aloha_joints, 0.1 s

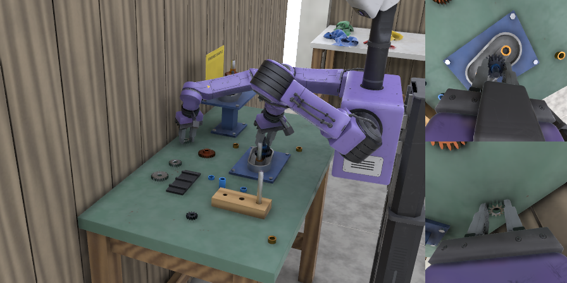R joints 93 1 65 33 71 91 -128, 697 -124 18, 17 -18 -97, 72 69 0, 33. L joints 127 20 63 124 -69 -55 67, 378 -40 90, 24 -27 -93, -75 -66 0, 31. Torso joints 714. Base. Camera 96 1508 807, 26 -87 -42, -95 -30 2
[2.225, 0.341, 1.104, 2.168, -1.203, -0.965, 1.167, 0.33, 1.621, 0.021, 1.139, 0.581, 1.247, 1.585, -2.243, 0.35, 0.714, 0.000, 0.000, 0.000]

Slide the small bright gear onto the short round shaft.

[2.269, 0.365, 1.143, 2.162, -1.104, -1.008, 1.126, 0.33, 1.686, 0.058, 1.137, 0.680, 1.244, 1.628, -2.199, 0.31, 0.714, 0.000, 0.000, 0.000]
